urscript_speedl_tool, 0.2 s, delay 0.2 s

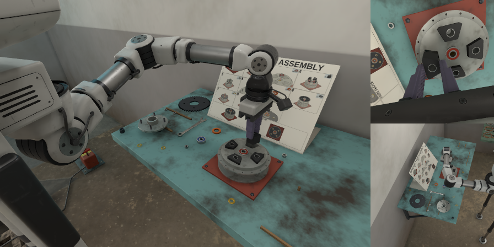R 179 385 510, -1 100 1, -71 0 -71, 27. Base. Camera 500, -5 55 83, 100 9 0

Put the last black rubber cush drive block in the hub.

speedl(in_tool([-0.003, 0.004, 0.031, 0.00, 0.02, 0.00]), a=5)
rq_move(197)
set_base([0.000, 0.000, 0.00])
